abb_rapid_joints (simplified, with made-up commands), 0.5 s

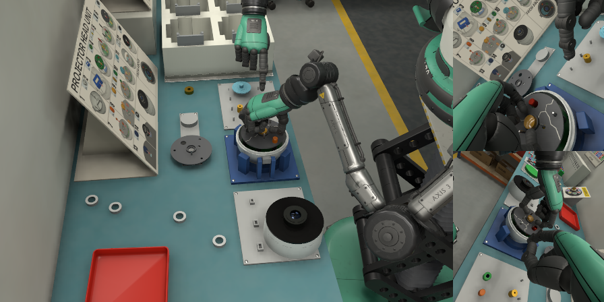R joints 79 61 -72 102 113 -68 -54, 470 -164 929, 0 5 -100, 3 100 5, 0, tips 33 78 95, 29 110 122, 5 40 64, -10 37 59, -22 38 54. L joints 39 19 -46 122 14 -98 40, 455 10 888, 1 1 -100, -97 24 -1, 14, tips 17 -27 107, 17 -68 107, 6 -43 74, -10 -40 66, -22 -39 59. Torso joints 229. Base. Camera 502 860 1672, 3 -71 -71, -100 -4 0
T_ROB_R: MoveAbsJ [79.2,61.3,-71.5,102.4,113.2,-68.2,-54.2], v10, fine, tool0;
T_ROB_R: g_MoveTo 0.0;
T_ROB_R: Set_thumb [33.2,78.3,94.6];
T_ROB_R: Set_index [28.9,109.6,121.5];
T_ROB_R: Set_middle [5.3,40.3,63.5];
T_ROB_R: Set_ring [-9.8,37.4,58.9];
T_ROB_R: Set_little [-22.1,37.5,54.4];
T_ROB_L: MoveAbsJ [39.5,18.8,-45.7,121.6,14.4,-97.7,40.0], v10, fine, tool0;
T_ROB_L: g_MoveTo 13.7;
T_ROB_L: Set_thumb [16.8,-26.8,106.6];
T_ROB_L: Set_index [17.4,-67.6,107.5];
T_ROB_L: Set_middle [6.1,-43.3,74.3];
T_ROB_L: Set_ring [-10.0,-40.0,66.2];
T_ROB_L: Set_little [-21.6,-39.1,59.5];
Set_torso [229.3];
Set_base [0.0,0.0,0.0];

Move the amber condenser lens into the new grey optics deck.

T_ROB_R: Set_thumb [33.7,77.5,94.7];
T_ROB_R: Set_index [29.0,109.5,121.6];
T_ROB_R: Set_middle [5.3,40.3,63.4];
T_ROB_R: Set_ring [-9.9,37.5,58.8];
T_ROB_R: Set_little [-21.9,37.6,54.9];
T_ROB_L: MoveAbsJ [39.2,19.0,-45.8,121.6,14.2,-97.4,40.0], v10, fine, tool0;
T_ROB_L: g_MoveTo 6.6;
T_ROB_L: Set_thumb [16.8,-31.8,106.6];
T_ROB_L: Set_index [17.4,-62.6,107.5];
T_ROB_L: Set_middle [6.1,-43.3,74.4];
T_ROB_L: Set_ring [-10.0,-40.1,66.4];
T_ROB_L: Set_little [-21.4,-39.1,59.5];
